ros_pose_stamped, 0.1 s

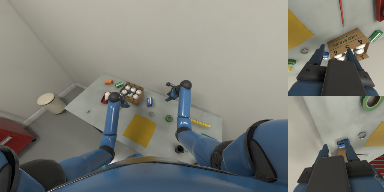R 578 -260 144, 25 31 -92, -90 43 -10, 54. L 558 105 143, 41 -17 -90, 85 41 31, 72. Base. Camera 103 -7 832, 59 -5 -80, -9 -100 0
right_pose: {position: {x: 0.5782, y: -0.2596, z: 0.1440}, orientation: {x: -0.529, y: 0.824, z: 0.063, w: 0.192}}
right_gripper: {position: 0.0540}
left_pose: {position: {x: 0.5580, y: 0.1054, z: 0.1434}, orientation: {x: 0.540, y: 0.810, z: 0.045, w: 0.224}}
left_gripper: {position: 0.0720}
base: {forward: 0.0000, left: 0.0000, turn_left: 0.000}

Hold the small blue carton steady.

right_pose: {position: {x: 0.5886, y: -0.2434, z: 0.1444}, orientation: {x: -0.669, y: 0.709, z: 0.077, w: 0.210}}
right_gripper: {position: 0.0267}
left_pose: {position: {x: 0.5424, y: 0.0547, z: 0.1609}, orientation: {x: 0.682, y: 0.692, z: 0.124, w: 0.202}}
base: {forward: 0.0000, left: -0.0001, turn_left: 0.000}
